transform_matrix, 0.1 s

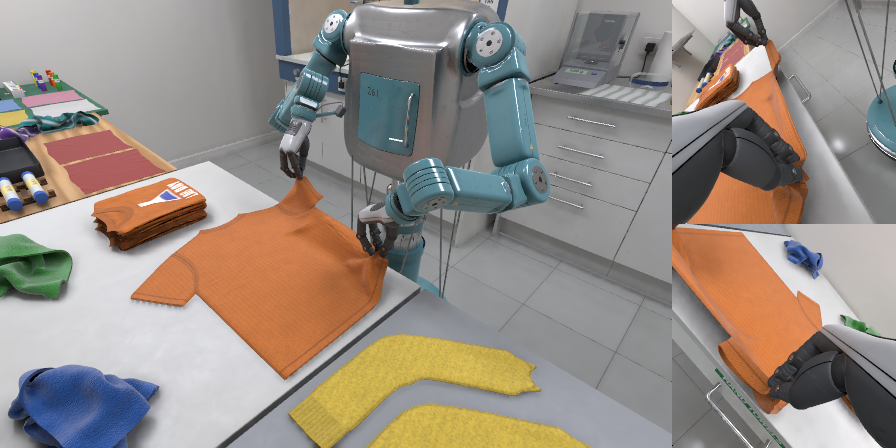R 381 -73 934, -9 -2 -100, 98 18 -9, 0, tips 14 42 124, 22 49 125, 3 49 125. L 433 247 889, -7 -1 -100, -11 99 0, 3, tips 14 -33 126, 21 -50 125, 5 -52 126. Base. Camera 941 654 1364, -58 -61 -54, -72 69 0
right matrix: -0.177 0.980 -0.091 0.381 0.984 0.176 -0.017 -0.073 0.000 -0.092 -0.996 0.934; gripper: 0.000; thumb: 0.014 0.042 0.124; index: 0.022 0.049 0.125; middle: 0.003 0.049 0.125
left matrix: -0.992 -0.106 -0.072 0.433 -0.106 0.994 -0.012 0.247 0.072 -0.004 -0.997 0.889; gripper: 0.003; thumb: 0.014 -0.033 0.126; index: 0.021 -0.050 0.125; middle: 0.005 -0.052 0.126
base: 0.000 0.000 0.000

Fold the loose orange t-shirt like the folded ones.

right matrix: -0.169 0.980 -0.107 0.403 0.986 0.168 -0.019 -0.073 0.000 -0.108 -0.994 0.943; thumb: 0.021 0.079 0.102; index: 0.017 0.022 0.110; middle: 0.005 0.036 0.117
left matrix: -0.990 -0.115 -0.084 0.444 -0.115 0.993 -0.012 0.247 0.085 -0.002 -0.996 0.893; gripper: 0.000; thumb: 0.016 -0.049 0.121; index: 0.020 -0.043 0.123; middle: 0.005 -0.048 0.124
